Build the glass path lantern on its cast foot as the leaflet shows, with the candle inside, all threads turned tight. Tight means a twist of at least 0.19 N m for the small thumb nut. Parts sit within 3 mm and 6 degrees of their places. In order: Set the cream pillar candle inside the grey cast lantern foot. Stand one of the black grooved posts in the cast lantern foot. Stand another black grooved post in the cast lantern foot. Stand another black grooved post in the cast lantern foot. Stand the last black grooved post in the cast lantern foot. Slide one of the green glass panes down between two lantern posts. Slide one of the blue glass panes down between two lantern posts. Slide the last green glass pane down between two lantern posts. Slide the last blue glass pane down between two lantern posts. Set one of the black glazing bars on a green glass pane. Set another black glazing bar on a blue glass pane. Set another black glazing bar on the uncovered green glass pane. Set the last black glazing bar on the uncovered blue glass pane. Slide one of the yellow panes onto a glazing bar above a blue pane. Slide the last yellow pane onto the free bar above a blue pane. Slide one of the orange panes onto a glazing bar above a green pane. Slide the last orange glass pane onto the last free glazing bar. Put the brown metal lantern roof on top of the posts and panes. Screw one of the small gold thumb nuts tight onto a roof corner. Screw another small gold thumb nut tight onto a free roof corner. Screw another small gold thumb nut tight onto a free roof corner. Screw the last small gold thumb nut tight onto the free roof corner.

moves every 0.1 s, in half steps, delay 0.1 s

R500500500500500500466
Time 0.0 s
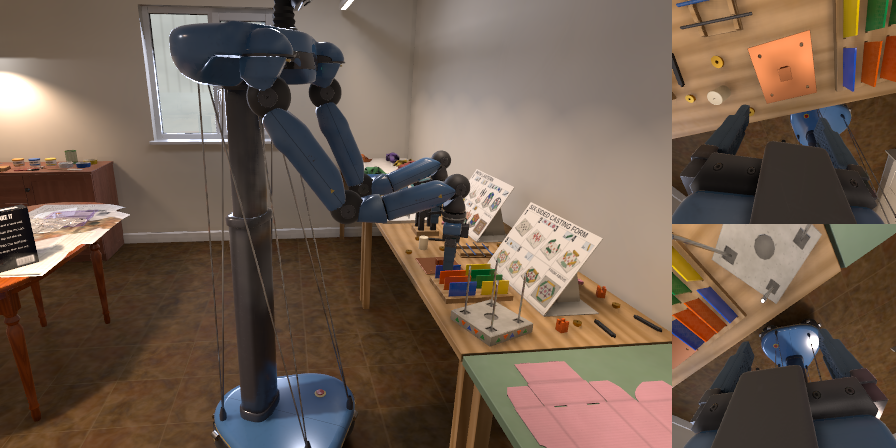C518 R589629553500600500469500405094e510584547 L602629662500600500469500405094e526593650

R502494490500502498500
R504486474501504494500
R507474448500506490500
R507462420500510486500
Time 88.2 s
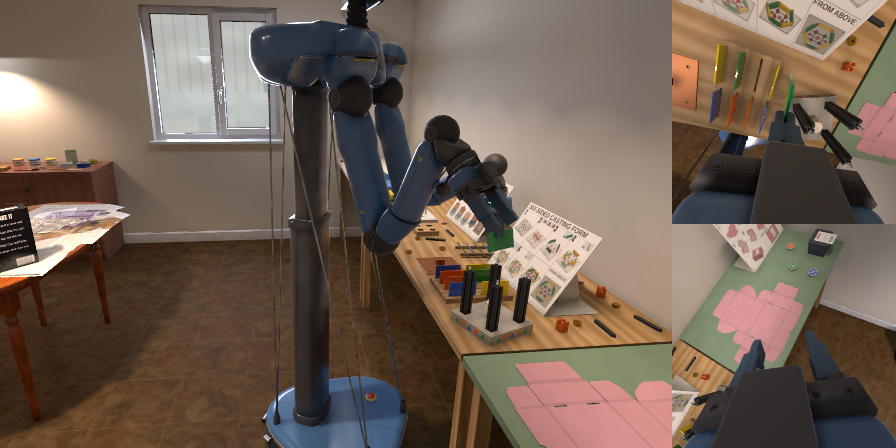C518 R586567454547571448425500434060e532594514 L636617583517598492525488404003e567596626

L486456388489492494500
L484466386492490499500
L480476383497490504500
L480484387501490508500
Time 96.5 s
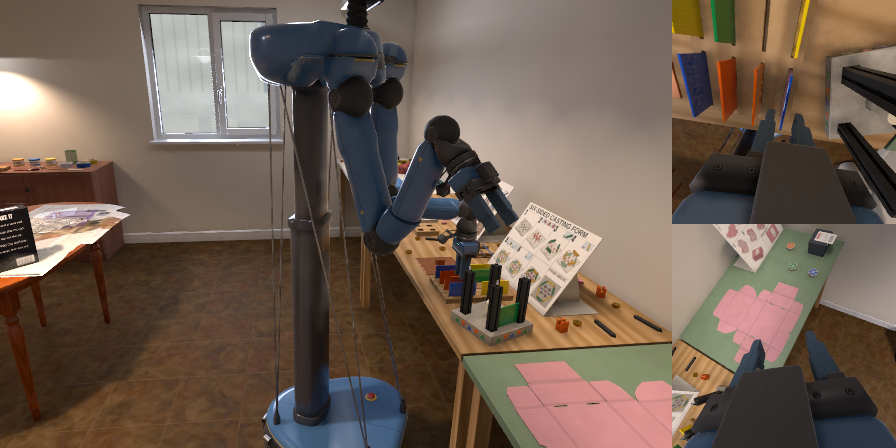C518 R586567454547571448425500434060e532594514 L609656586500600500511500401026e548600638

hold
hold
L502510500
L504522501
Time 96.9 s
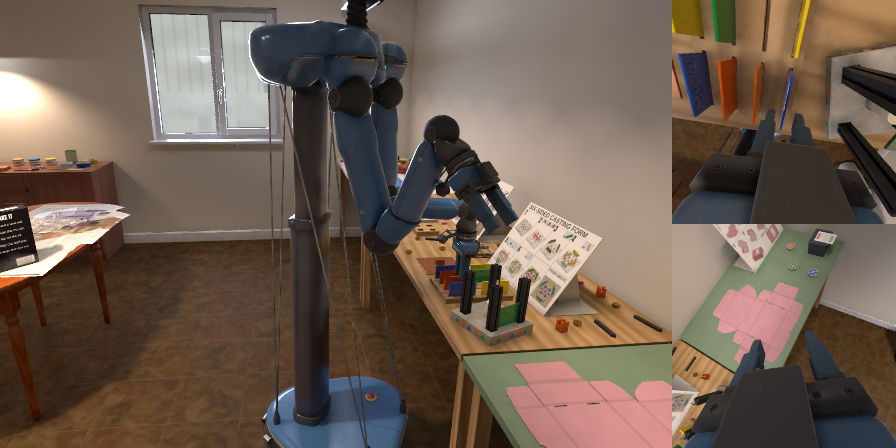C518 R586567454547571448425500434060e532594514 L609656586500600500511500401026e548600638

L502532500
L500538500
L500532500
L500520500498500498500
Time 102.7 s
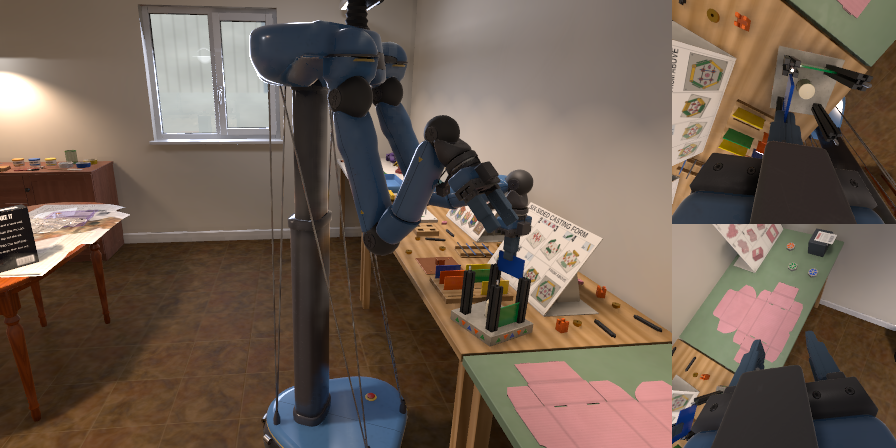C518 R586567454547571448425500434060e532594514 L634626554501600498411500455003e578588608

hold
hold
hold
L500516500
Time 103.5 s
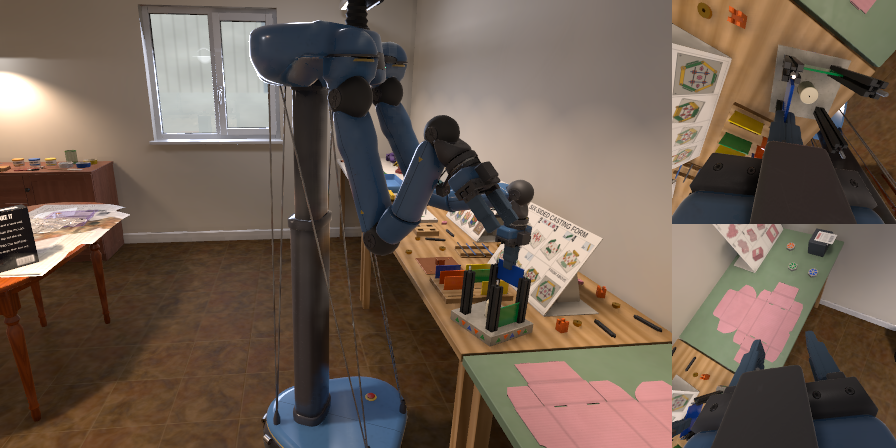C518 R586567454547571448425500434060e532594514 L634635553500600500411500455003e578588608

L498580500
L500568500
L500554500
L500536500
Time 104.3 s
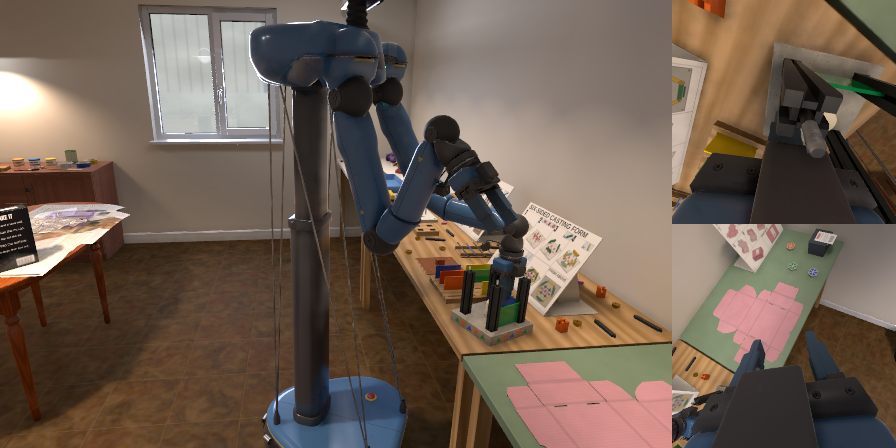C518 R586567454547571448425500434060e532594514 L634658553500600500411500455003e578588608

hold
L500502502502500500523
hold
hold
hold
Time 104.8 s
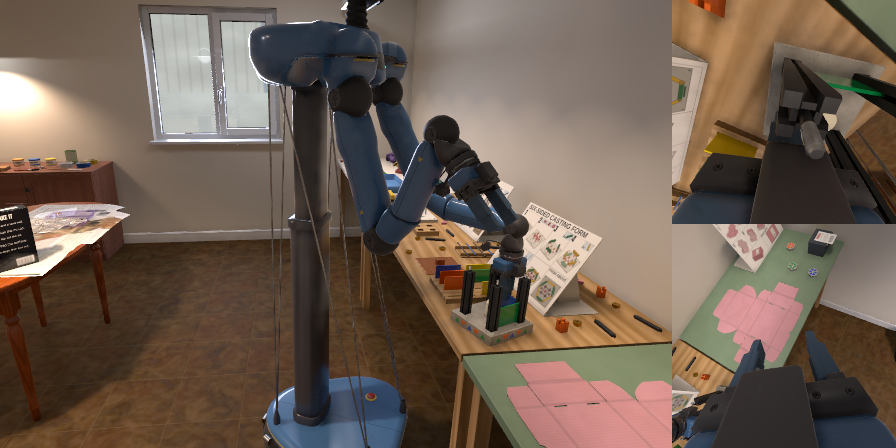C518 R586567454547571448425500434060e532594514 L634658553500600500410500455003e578588608

L500500500
hold
hold
hold
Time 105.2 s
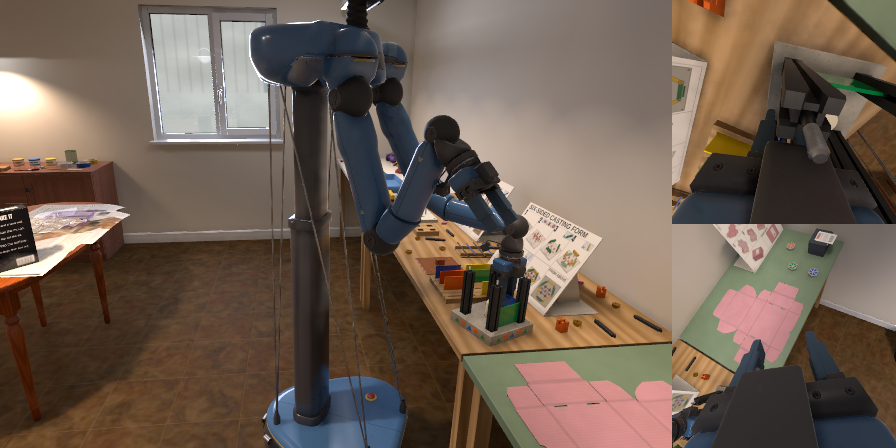C518 R586567454547571448425500434060e532594514 L634659553500600500411500455026e578588608

L500482500
L500460500
L498434500
L498410502
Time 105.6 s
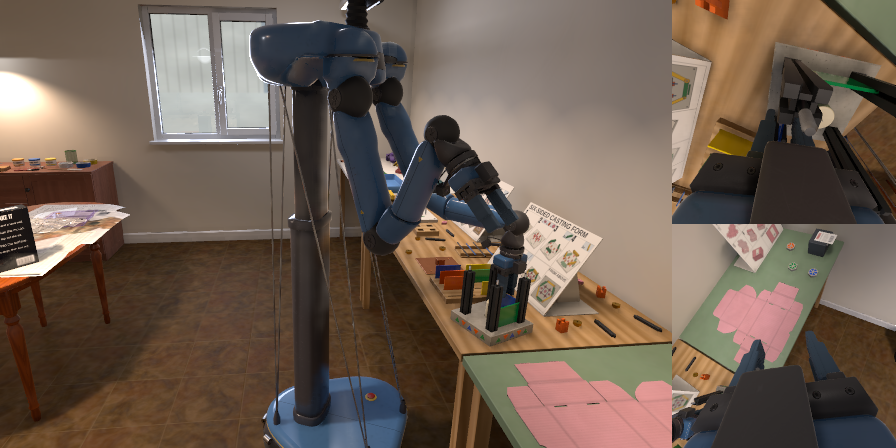C518 R586567454547571448425500434060e532594514 L634656553500600500411500455026e577588609

L500400502
L500404502
L499426504500494500500
L500450514500484500500
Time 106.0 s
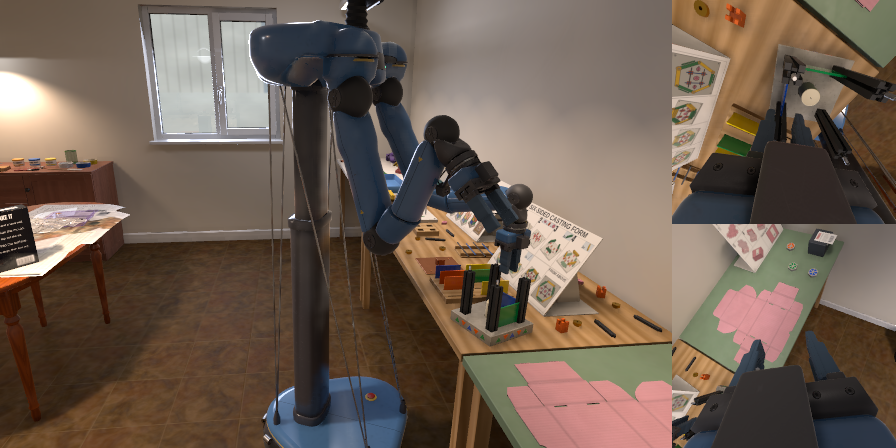C518 R586567454547571448425500434060e532594514 L634633553500600500411500455026e578588608

L501470541500470500500
L503486567500458500500
L503502594498452500500
L504514612496446497500
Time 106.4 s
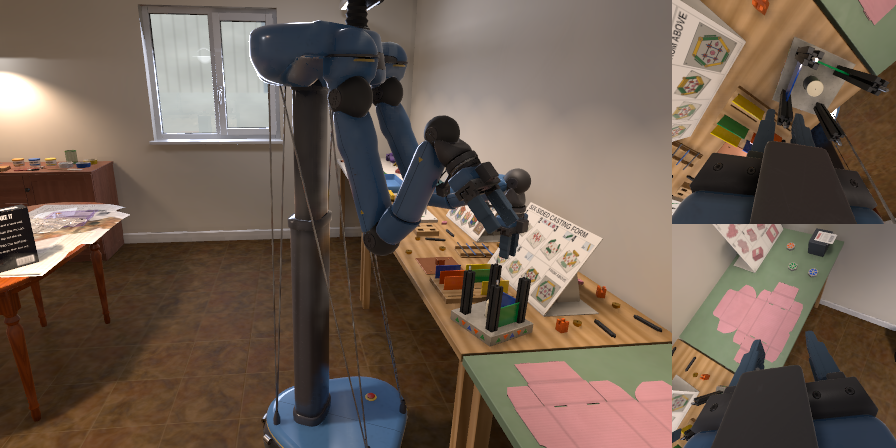C518 R586567453547571448425500434060e532594514 L635626562501600500422501437026e577590613

L503522618498446498500
L503528618502448502500
L502536614501446504500
L502544610501444504500
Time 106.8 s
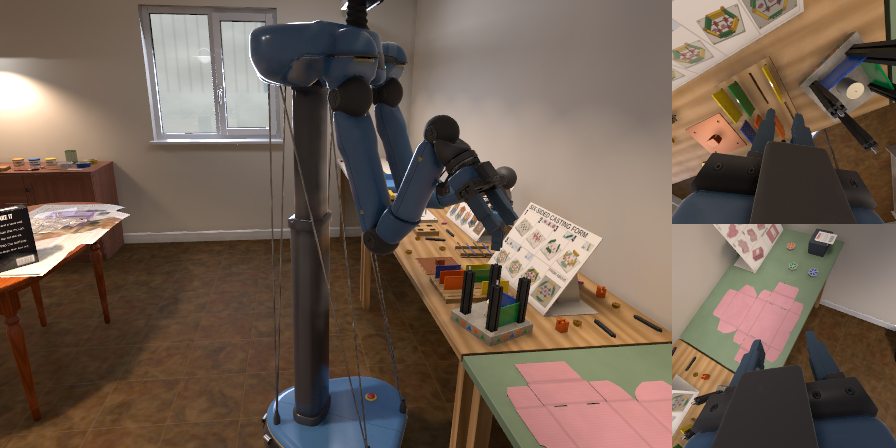C518 R586567454547571448425500434060e532594514 L636630588502600499454500411026e569596627

L502556602502444502500
L502566585502446500500
L501572557502454500500
L499570530502466500500
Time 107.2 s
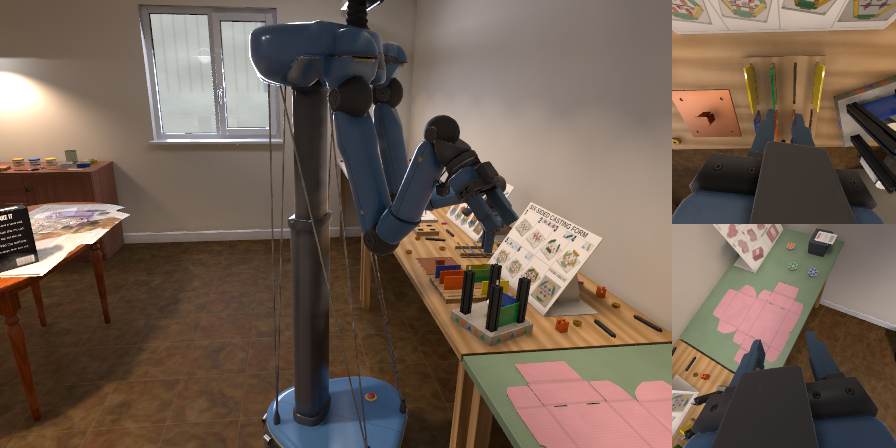C518 R586567454547571448425500434060e532594514 L636643610500600499495499400026e561599635

L500556510502482498500
L500536502
L500518498
L500504500500500500500
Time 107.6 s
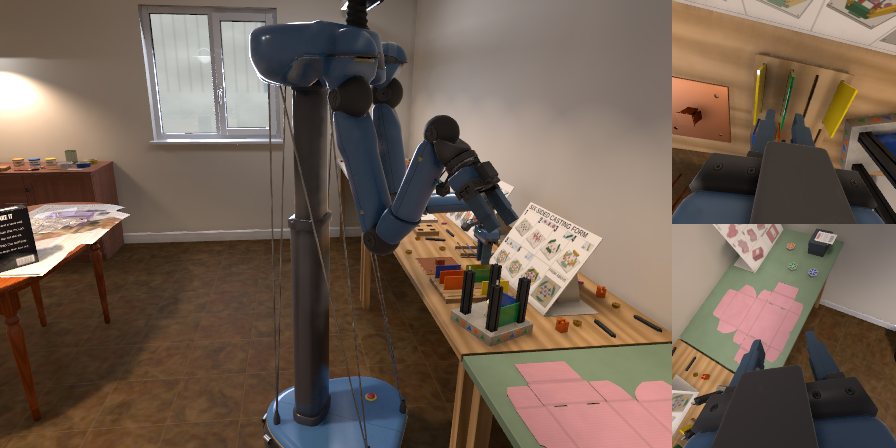C518 R586567454547571448425500434060e532594514 L636655614500600500512500401026e559599636

hold
L500498500
hold
hold
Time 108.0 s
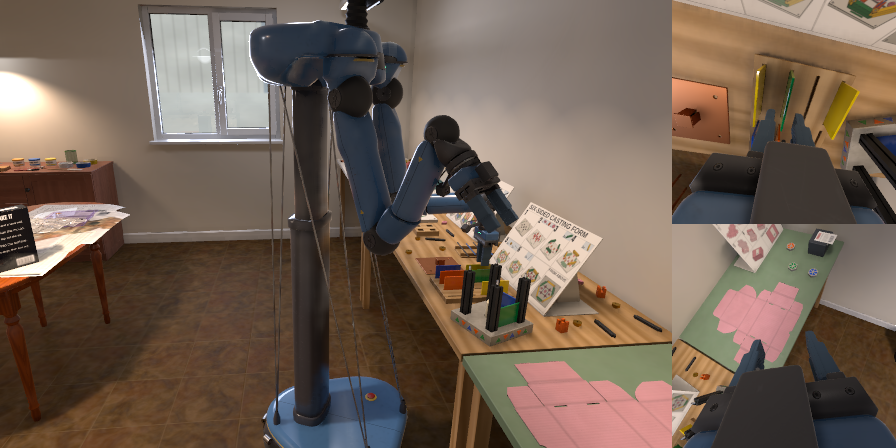C518 R586567454547571448425500434060e532594514 L636656614500600500512500401026e559599636

L500510498500502500500
L499522496
L498532498
L500538500
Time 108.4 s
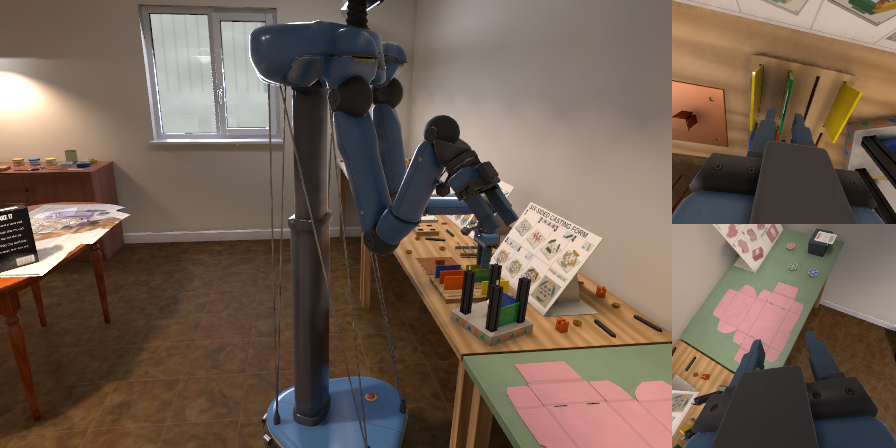C518 R586567454547571448425500434060e532594514 L636659613500600500511500401026e560599636

L500532500
L500520500
L500510500
hold
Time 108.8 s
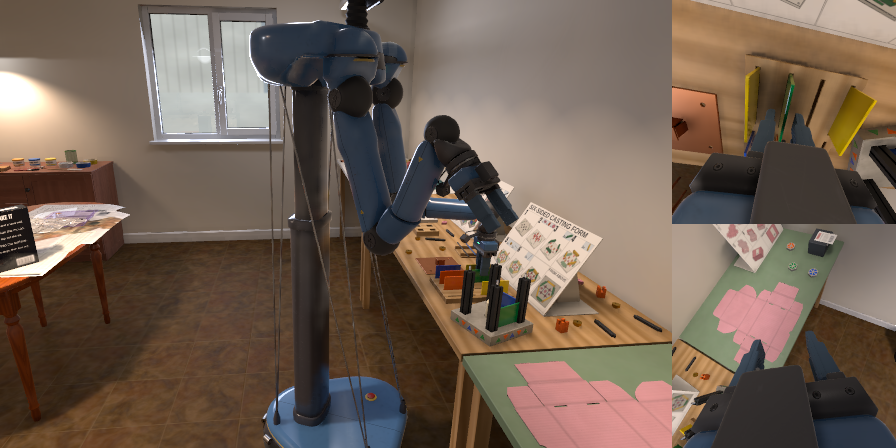C518 R586567454547571448425500434060e532594514 L636665613500600500511500401026e560599636

hold
L500498500500500500474
L500500500
hold
hold
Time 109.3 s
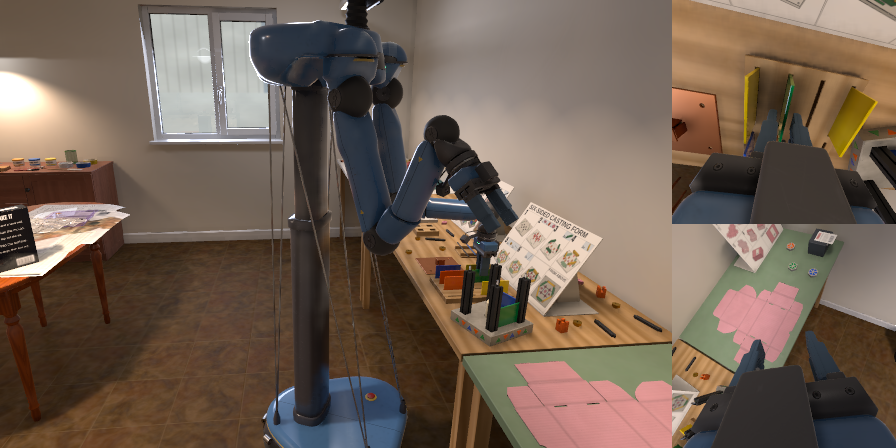C518 R586567454547571448425500434060e532594514 L636665613500600500511500401014e560599636

L500500500
hold
hold
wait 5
L500482500
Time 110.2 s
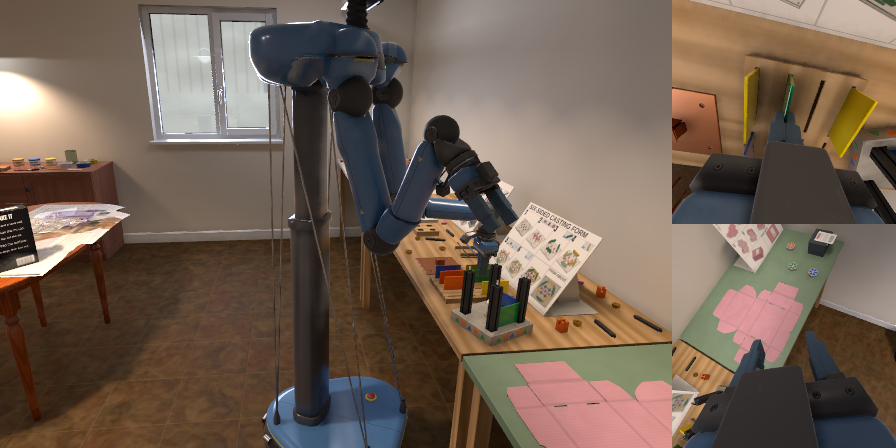C518 R586567454547571448425500434060e532594514 L636665613500600500511500401003e560599636

L498460500
L498432498498500498500
L499408494496500497500
L497392483494500497500
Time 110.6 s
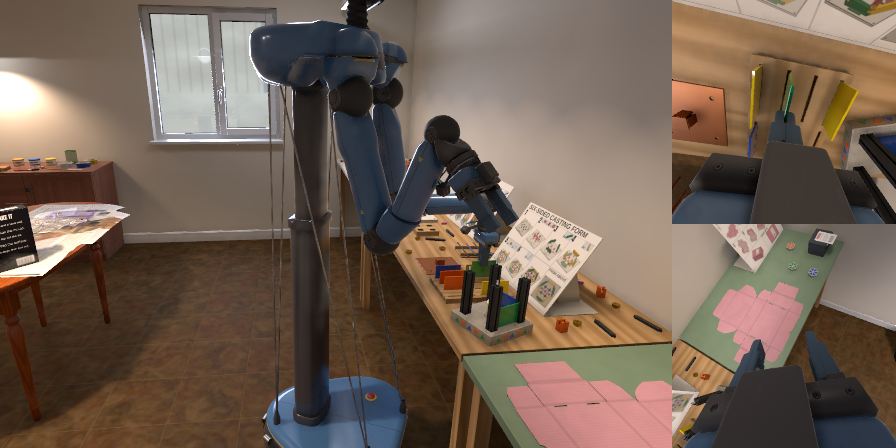C518 R586567454547571448425500434060e532594514 L636654613501600499511499401003e559599636

L493386470494500497500
L488390451493500493500
L484398435488500486500
L479414416486500484500
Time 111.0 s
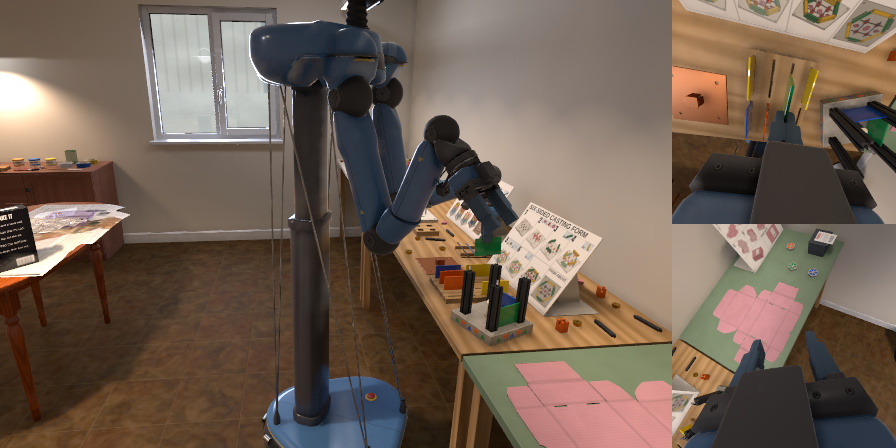C518 R586567454547571448425500434060e532594514 L634632606505600495511494401003e560599635

L474432400486500486500
L471450392487500492500
L468464385488500496500
L466478383492502501500
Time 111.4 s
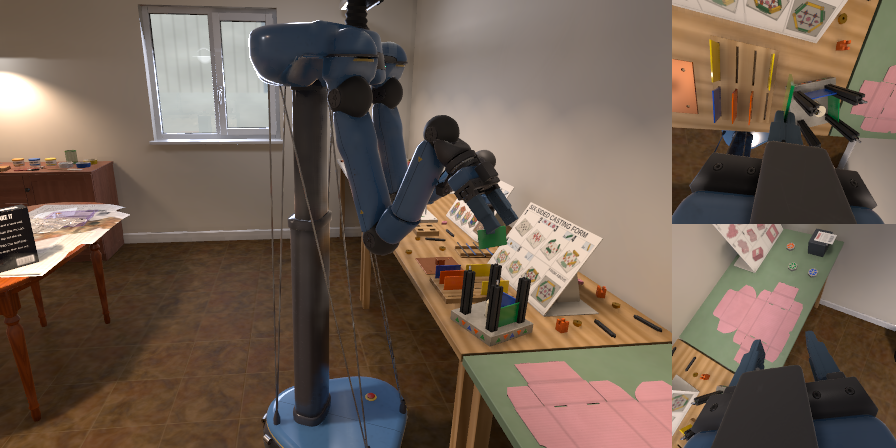C518 R586567454547571448425500434060e532594514 L628616582516598484510483402003e560598631

L464484383
L463486380497500504500
L462486382497500504500
L465488393499502504500
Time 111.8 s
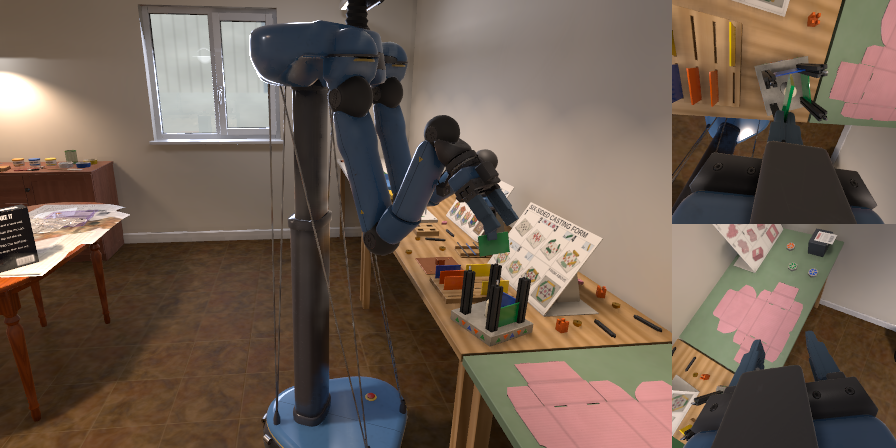C518 R586567454547571448425500434060e532594514 L621613560514597482510481402003e564596620

L470490408501502504500
L480492434501500504500
L488494462502500502500
L495496483
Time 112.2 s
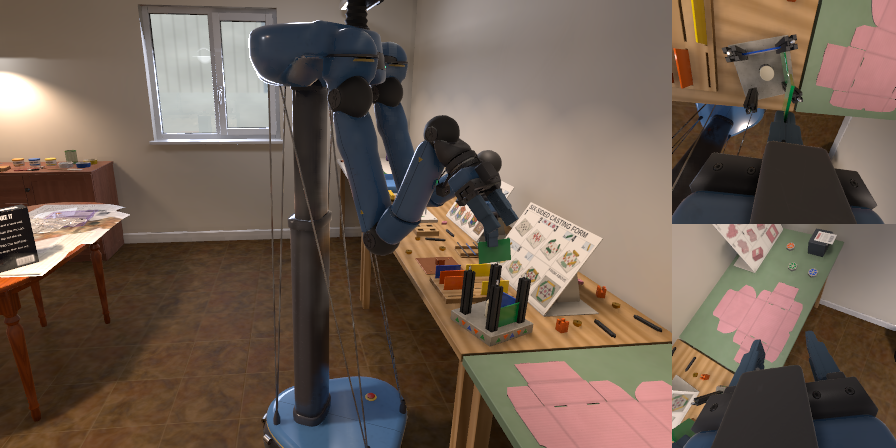C518 R586567454547571448425500434060e532594514 L614610539511598483510482402003e568591608

hold
hold
hold
B500501500
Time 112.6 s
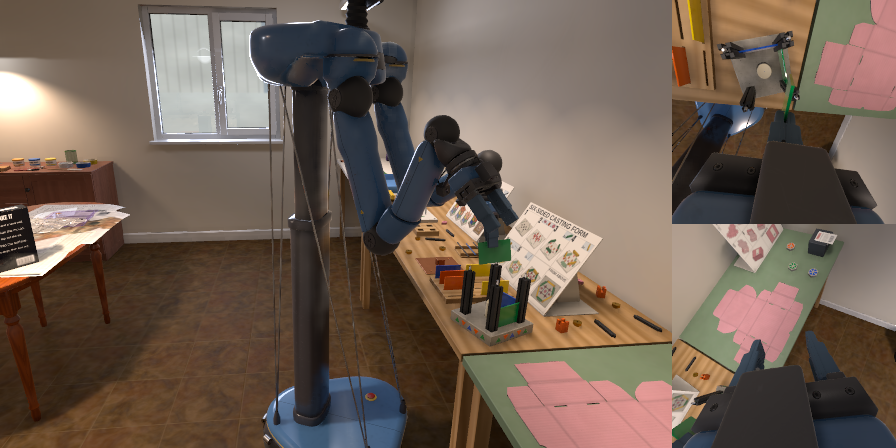C518 R586567454547571448425500434060e532594514 L614610538511598483510482402003e568590606

B498508500
B494519501
B490530501
B488534502
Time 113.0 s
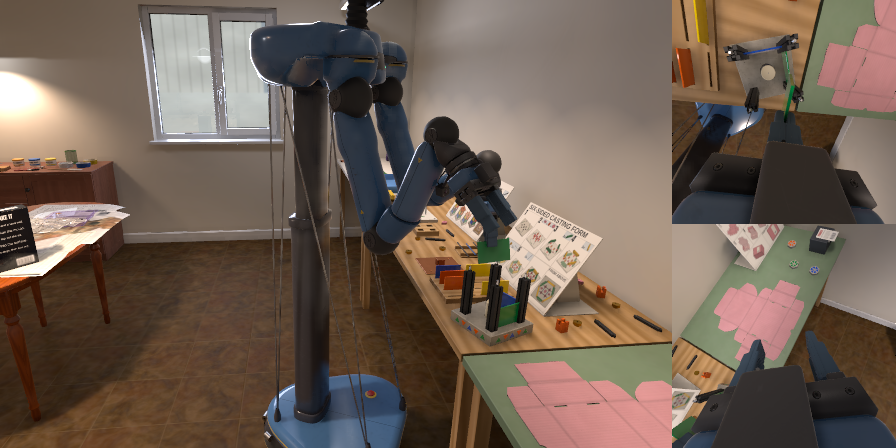C518 R587568457547572448425501433060e533594518 L614610542511598484510483402003e568590610

B488532502
B491522501
B497509500
hold
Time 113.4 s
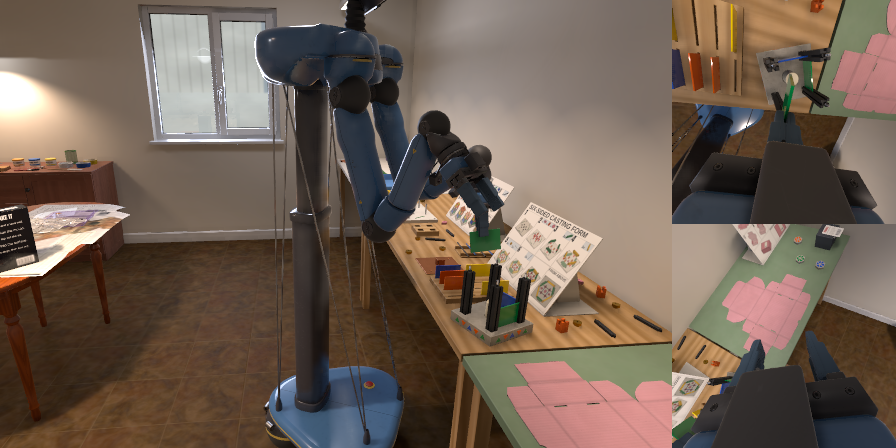C518 R587565475547571447426500433060e533594533 L614610559511598482510481402003e568590625

hold
hold
hold
hold
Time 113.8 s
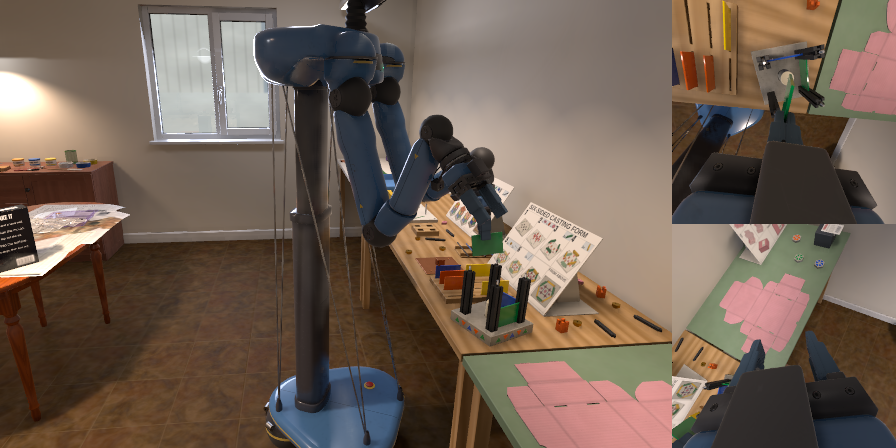C518 R587568469547572448426501433060e533594532 L614611554511598484510483402003e568590624

hold
hold
hold
hold
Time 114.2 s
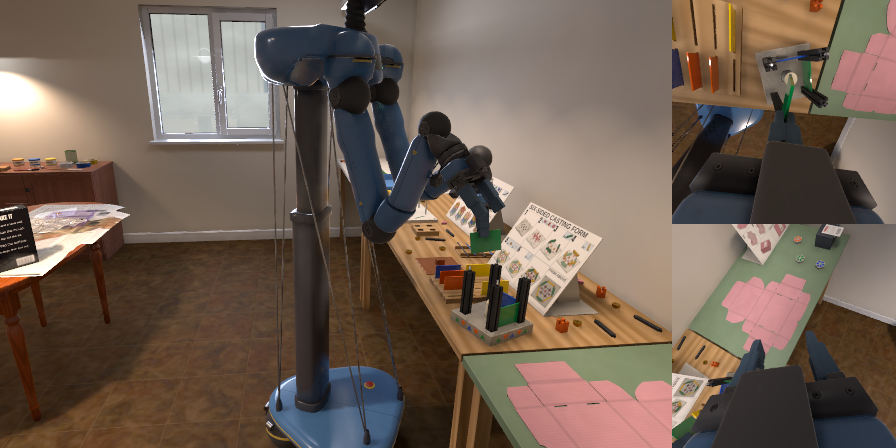C518 R587566474547571448426500433060e533594533 L614610558511598483510482402003e568590625

L503484494495486495500 B500500500
L504472503491472492500
L500500510500458498500
L498538512511450506500
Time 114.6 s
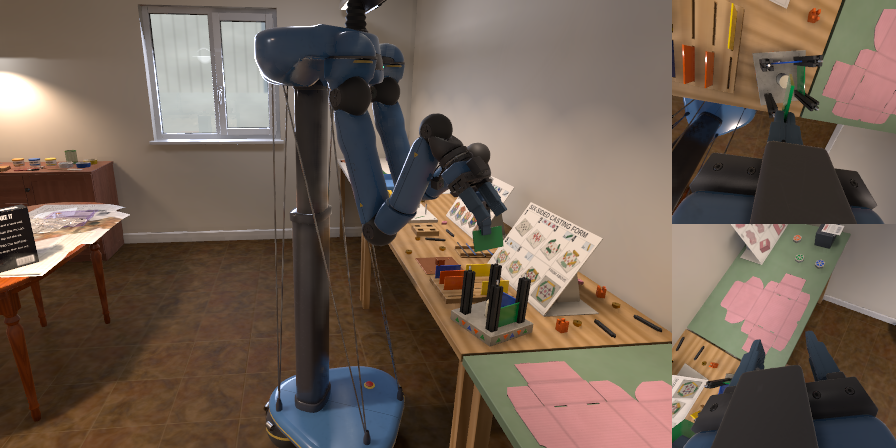C518 R587567472547571448426500433060e533594533 L614607556517597482524479405003e567591625

L499548506515466509500
L500538500513488508500
L498520498
L498506500
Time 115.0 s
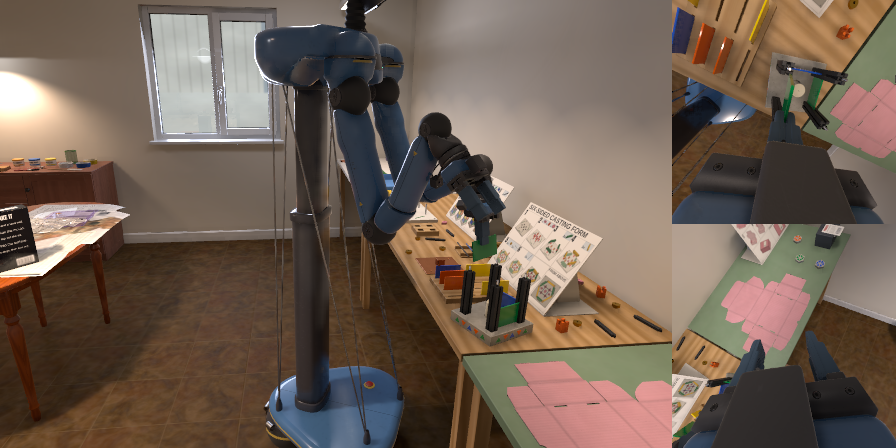C518 R587567473547571448426500433060e533594533 L614616558513599495544490411003e567590623

hold
hold
hold
hold
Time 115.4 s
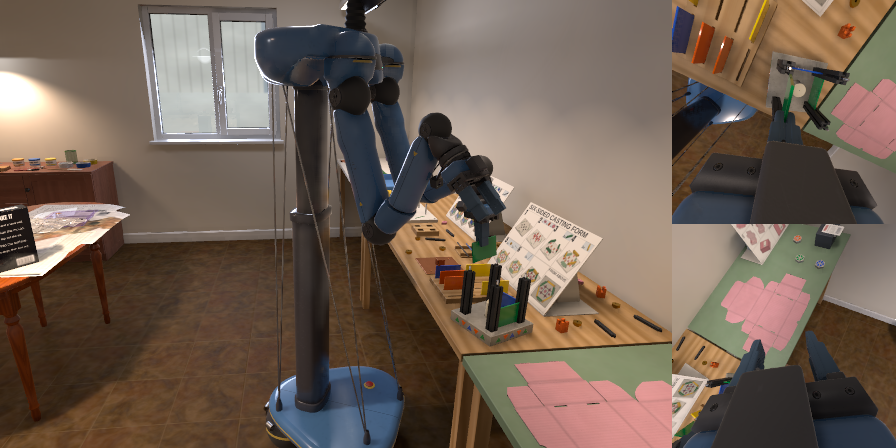C518 R587567473547571448426500433060e533594533 L614616558513599495544489411003e567590623

hold
L500500498502500500500
hold
L502504498502500502500
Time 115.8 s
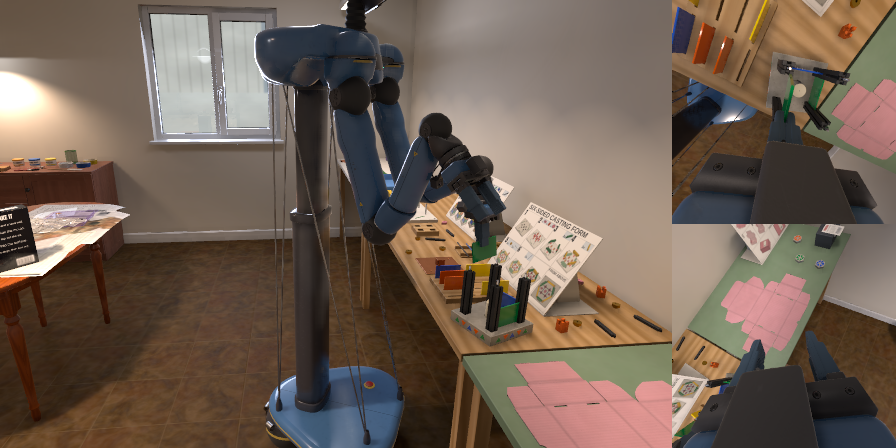C518 R587567472547571448426500433060e533594533 L614617558513599496544490411003e567590623

L507514495507502505500
L507522493511502508500
L503524496509500506500
L498522500508498503500
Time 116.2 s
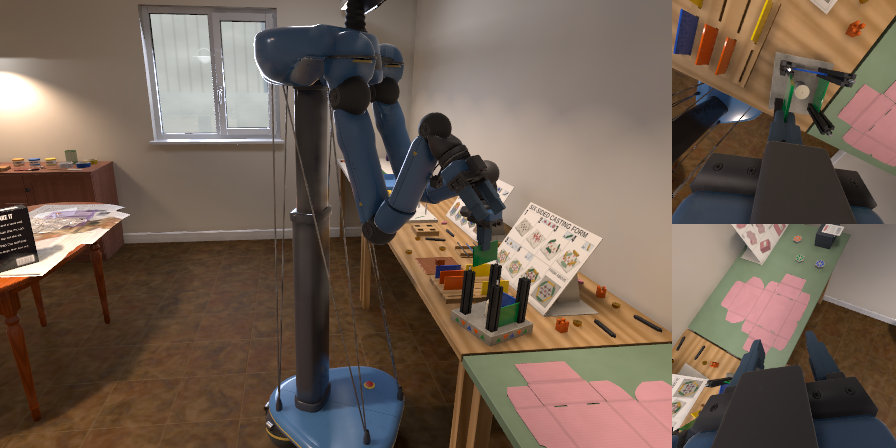C518 R587567473547571448426500433060e533594533 L615620557509600502544497410003e569588620

L496518499
L496512499500500502500
L496508501
L500506502497500504500
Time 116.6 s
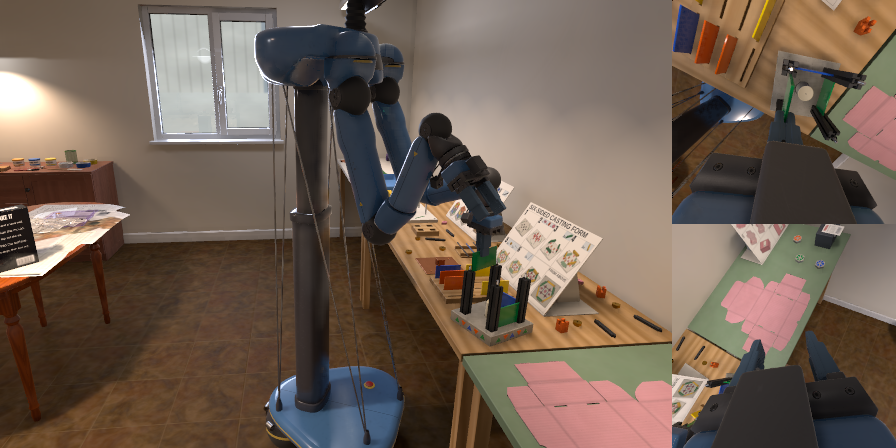C518 R587567472547571448426500433060e533594533 L615624556507600504544500410003e569587619

L504506501494500509500
L506510501494500509500
L504514501497500508500
L502512502497500506500
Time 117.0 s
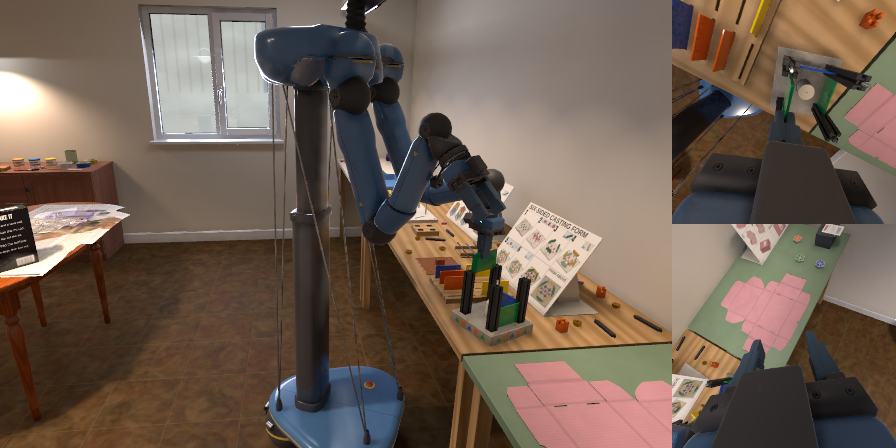C518 R587567472547571448426500433060e533594533 L615626557502600501544500410003e571588620

L502504502
hold
hold
hold
hold
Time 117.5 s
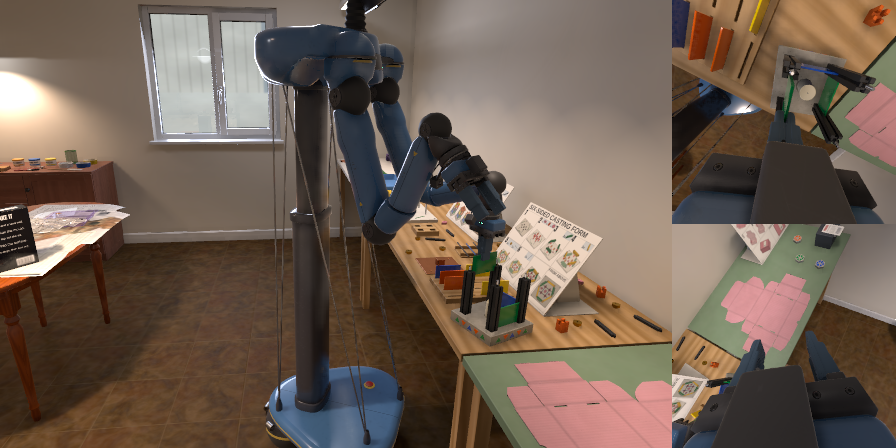C518 R587567472547571448426500433060e533594533 L616628557500600500544500410003e571588621

L498500500
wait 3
L500516500
L500536500
L500556500
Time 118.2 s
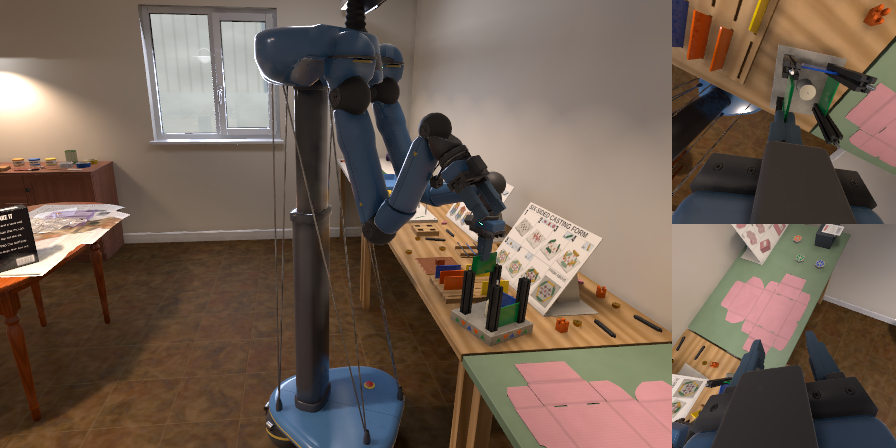C518 R587567473547571448426500433060e533594533 L615629557500600500544500410003e571588621

L500572500
L498582502
L498580500
L500568500
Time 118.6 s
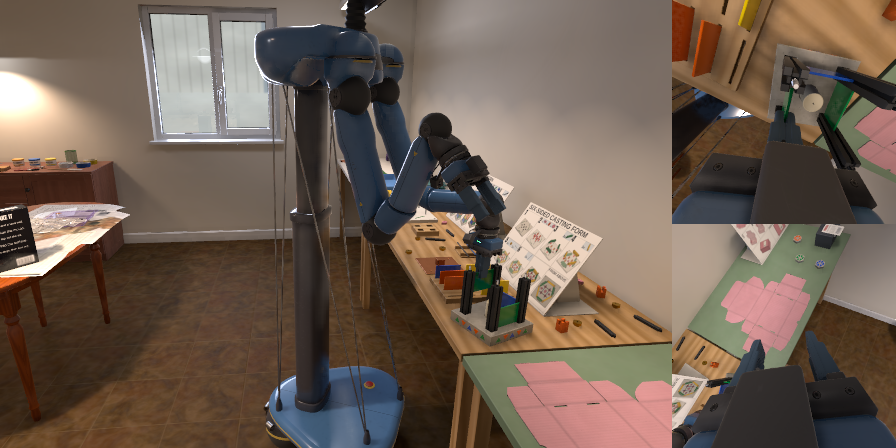C518 R587567473547571448426500433060e533594533 L615645557500600500544500410003e570589623

L500554500
L500538500
L500522500
L500508502
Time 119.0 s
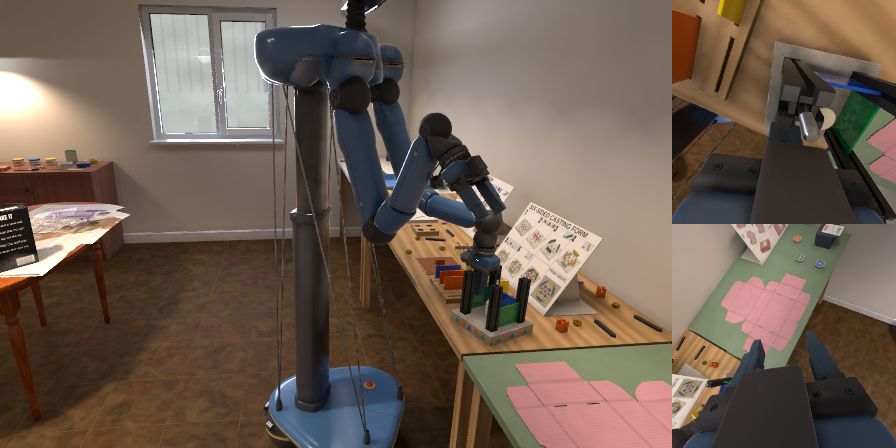C518 R587567472547571448426500433060e533594533 L615657557500600500544500410003e570589622

hold
hold
hold
L500502500502500500523
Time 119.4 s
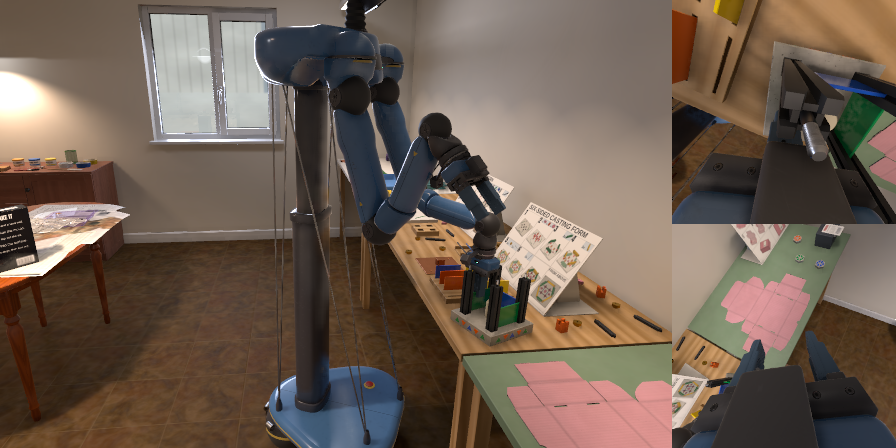C518 R587567473547571448426500433060e533594533 L615658557500600499544499410003e570589622

hold
hold
hold
hold
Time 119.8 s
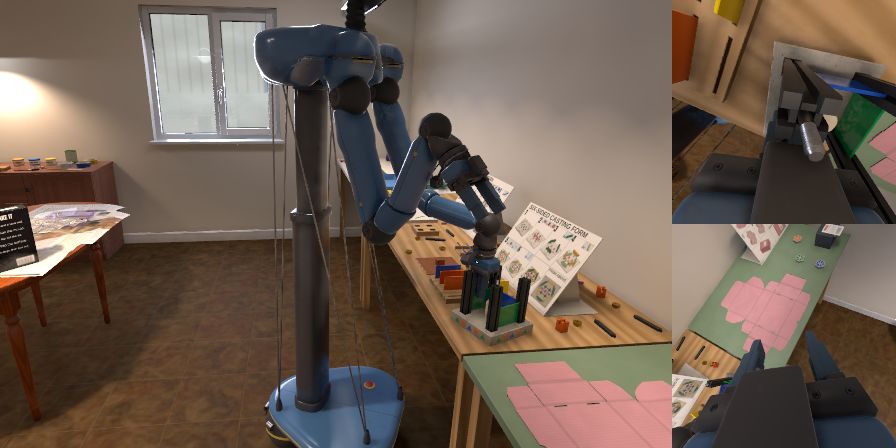C518 R587567473547571448426500433060e533594533 L615659557500600500544500410015e570588622

hold
L498498500
hold
hold
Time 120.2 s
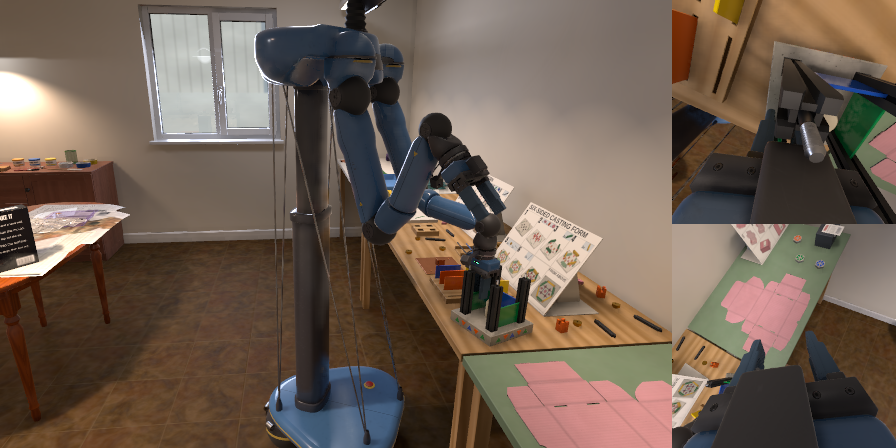C518 R587567473547571448426500433060e533594533 L615659557500600500544500410026e570588622

hold
L500482500
L500458500
L500428500
L500406502
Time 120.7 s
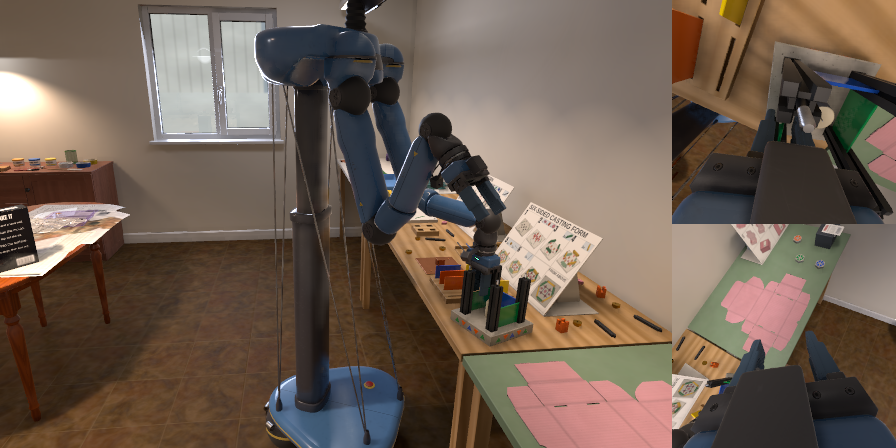C518 R587567472547571448426500433060e533594533 L615654557500600500544500410026e570589622

L500398500
L500404502
L499426506500502500500
L499454518500506500500
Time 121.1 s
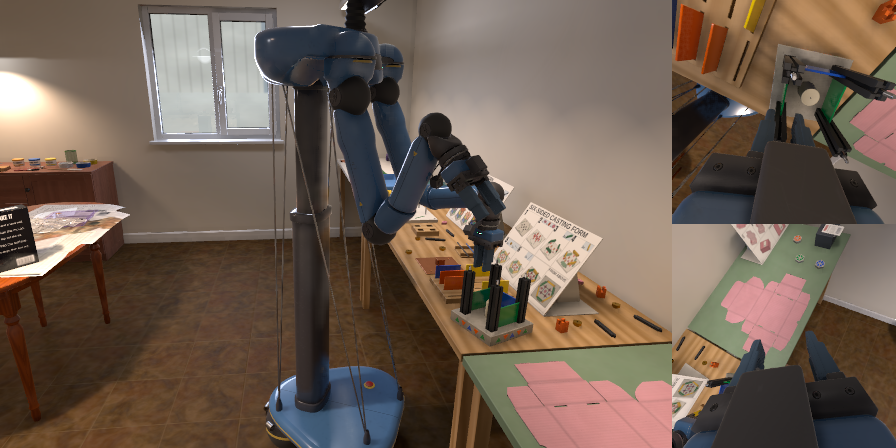C518 R587567473547571448426500433060e533594533 L615635557500600500544500410026e570588622

L494478546500510500500
L489496575498512498500
L485512601496514497500
L482524617498516498500
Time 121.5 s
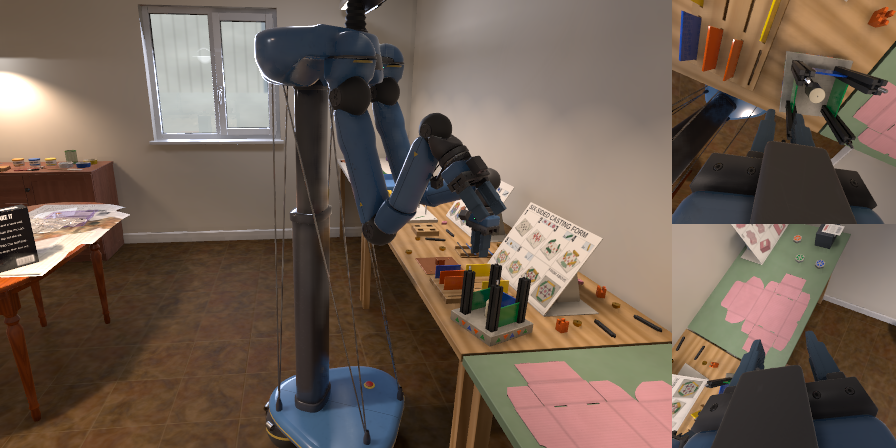C518 R587567472547571448426500433060e533594533 L614627567501600499538498408026e567592629

L480532620502516500500
L480538618506516503500
L482544617504516503500
L483546613502514502500
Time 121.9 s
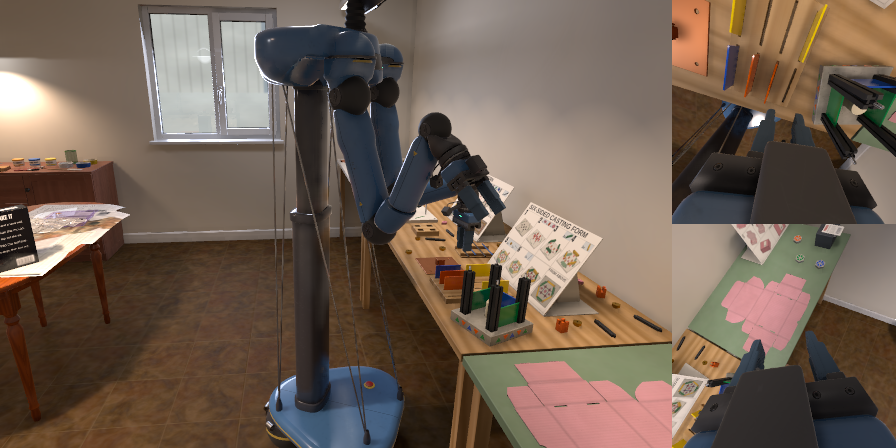C518 R587567473547571448426500433060e533594533 L610634593501600499526499404026e556599648

L482550606502514500500
L486556597502516498500
L491556567502512500500
L494552535502508500500
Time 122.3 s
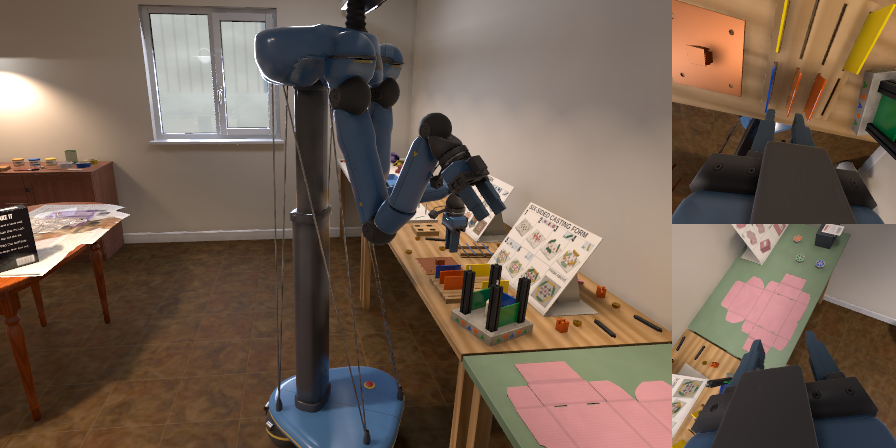C518 R587567473547571448426500433060e533594533 L606645617500600499515499401026e541600661

L498544514
L500534502
L502518498
hold
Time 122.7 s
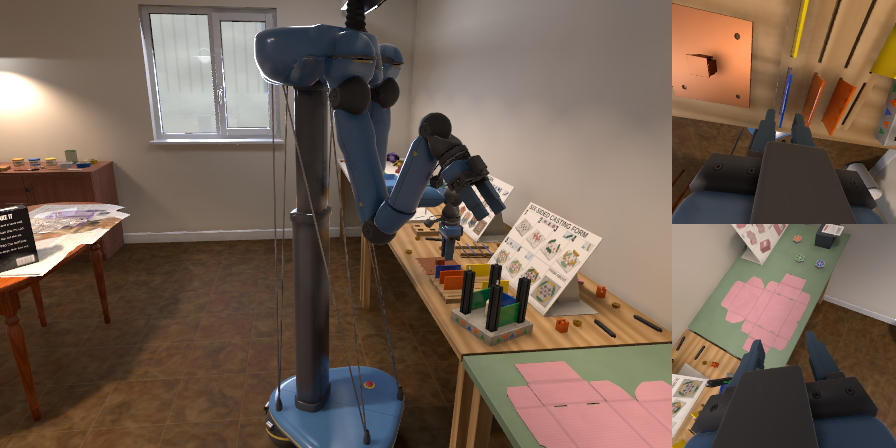C518 R587567473547571448426500433060e533594533 L605655622500600500511500401026e537600663

hold
hold
hold
hold
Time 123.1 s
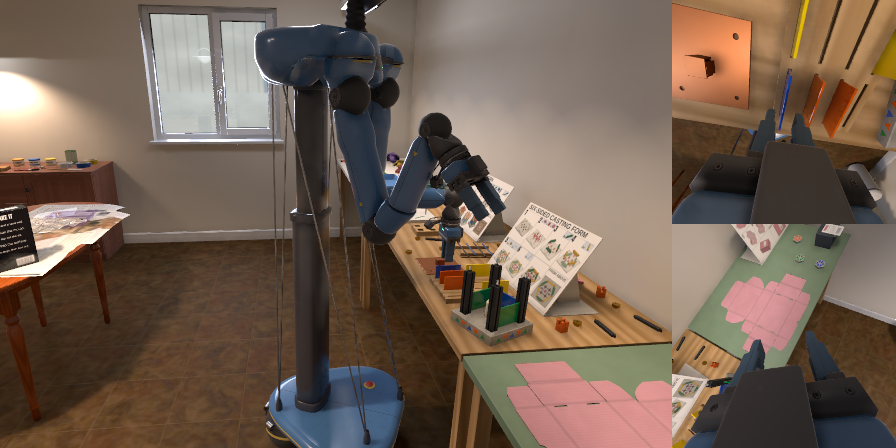C518 R587567473547571448426500433060e533594533 L606656622500600500511500401026e538600663

L500510500
L500522502
L499534504
L500540502
